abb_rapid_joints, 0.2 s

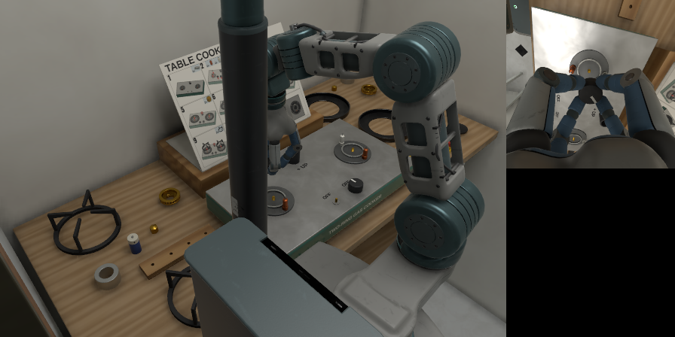R joints -3 -93 14 98 0 67 39, 184 388 205, 0 1 -100, 54 84 1, 29, tips 0 -24 155, 24 0 157, 0 24 157, -25 0 157. Torso joints 587. Base. Camera -338 -187 832, 49 60 -64, 76 -65 -2
MoveAbsJ [-3.5,-92.9,14.2,98.5,0.3,66.8,39.1], vmax, fine, tool0;
g_MoveTo 29.5;
Set_thumb [0.0,-24.0,155.3];
Set_index [24.0,0.0,156.9];
Set_middle [0.0,24.4,156.9];
Set_ring [-24.8,0.0,156.7];
Set_torso [587.4];
Set_base [0.0,0.0,0.0];

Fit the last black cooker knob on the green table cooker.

MoveAbsJ [2.6,-92.5,10.2,104.1,0.7,65.5,13.9], vmax, fine, tool0;
g_MoveTo 14.8;
Set_thumb [0.0,9.2,133.7];
Set_index [-26.0,1.0,112.9];
Set_middle [-1.0,-26.6,111.9];
Set_ring [26.2,1.0,112.7];
Set_base [-0.1,0.0,0.0];
